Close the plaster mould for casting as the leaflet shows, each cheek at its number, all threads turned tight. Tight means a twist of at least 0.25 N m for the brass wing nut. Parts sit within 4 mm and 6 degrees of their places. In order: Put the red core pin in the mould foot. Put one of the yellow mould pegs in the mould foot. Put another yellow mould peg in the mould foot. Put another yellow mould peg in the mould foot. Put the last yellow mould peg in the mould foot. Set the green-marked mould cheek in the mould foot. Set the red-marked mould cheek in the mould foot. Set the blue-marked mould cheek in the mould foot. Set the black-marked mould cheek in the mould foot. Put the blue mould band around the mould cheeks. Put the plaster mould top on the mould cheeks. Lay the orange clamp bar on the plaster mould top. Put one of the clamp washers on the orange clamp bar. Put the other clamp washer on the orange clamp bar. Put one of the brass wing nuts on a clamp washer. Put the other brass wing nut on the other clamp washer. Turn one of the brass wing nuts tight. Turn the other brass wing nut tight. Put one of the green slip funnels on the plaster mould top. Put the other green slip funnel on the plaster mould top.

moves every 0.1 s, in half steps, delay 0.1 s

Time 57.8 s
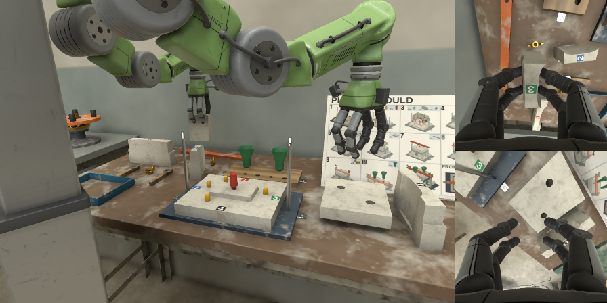C517 R573547401500600500589500546043t518470647i518530646m482529647r482471647e509499361 L479546514500600501463501407019t518518646i518483645m482483645r482518646e441499447

L587478407498552499500
L584482404498550499500
L578486398498550499500
L572492393498552499500
L565498389498552499500
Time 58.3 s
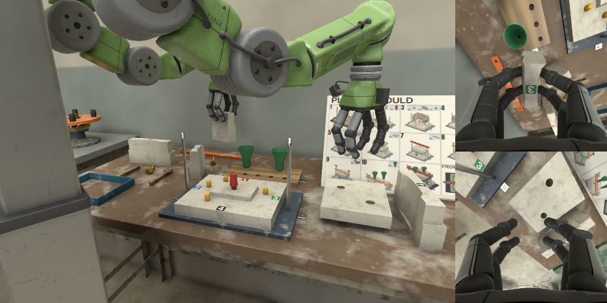C517 R573547401500600500589500546043t518470647i518530646m482529647r482471647e509499361 L501542489500600501425501434019t518518646i518483645m482483645r482518646e444497439

L557504386498552499500
L548512381498552499500
L540518379498552499500
L534522378498552499500
L529524376498552499500
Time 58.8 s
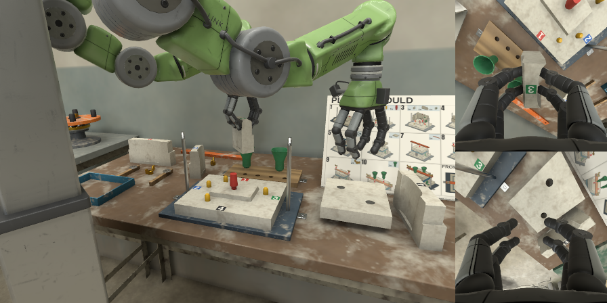C517 R573547401500600500589500546043t518470647i518530646m482529647r482471647e509499361 L514545459500600501403500475019t518518646i518483645m482483645r482518646e443499432

L527526375498552499500
L524524376497552501500
L523522384497550501500
L520520398498544499500
L516514419498536499500
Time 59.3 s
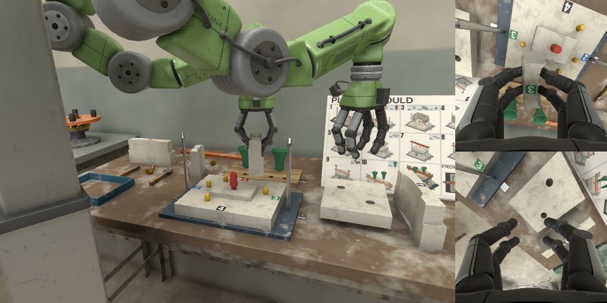C517 R573547401500600500589500546043t518470647i518530646m482529647r482471647e509499361 L521551428500600501402499520019t518518646i518483645m482483645r482518646e445502427

L512510441498526499500
L506504465498516499500
L501500485
L497498496
hold
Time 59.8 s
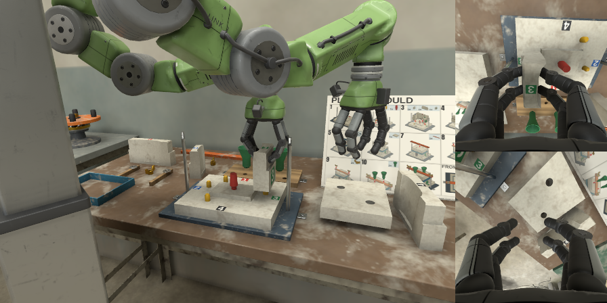C517 R573547401500600500589500546043t518470647i518530646m482529647r482471647e509499361 L523554417500600501407500536019t518518646i518483645m482483645r482518646e447502425

hold
L494508499497500501500
L492518498
L492522498
L496520500
